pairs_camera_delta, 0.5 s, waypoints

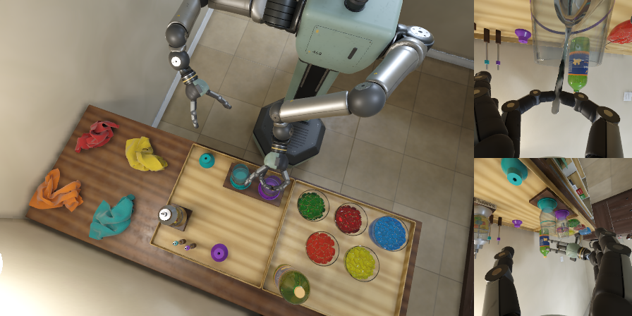R -103 -174 1033, 46 79 40, 82 -55 14, 126, tips 0 -76 145, 23 74 147, 0 74 147, -23 74 147. L 130 122 998, -19 98 11, 98 20 -9, 4, tips 0 18 129, 23 -96 134, 0 -4 131, -23 -96 134. Base. Camera 1232, -1 -27 -96

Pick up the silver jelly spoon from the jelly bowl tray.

R: position x=+0 y=+0 z=+0 rotation rx=+0.0 ry=+0.0 rz=+0.0 thumb thumb_x=+0 thumb_y=+1 thumb_z=+1 index index_x=+0 index_y=-1 index_z=+0 middle middle_x=+0 middle_y=+0 middle_z=+0 ring ring_x=+0 ring_y=+0 ring_z=+0 | L: position x=+0 y=+3 z=+11 rotation rx=+0.0 ry=+0.0 rz=+0.1 grip=-4 thumb thumb_x=+0 thumb_y=-4 thumb_z=-2 index index_x=+0 index_y=+0 index_z=+0 middle middle_x=+0 middle_y=+5 middle_z=-3 ring ring_x=+0 ring_y=-1 ring_z=-1 | base forward=+0 left=+0 turn_left=+0.0
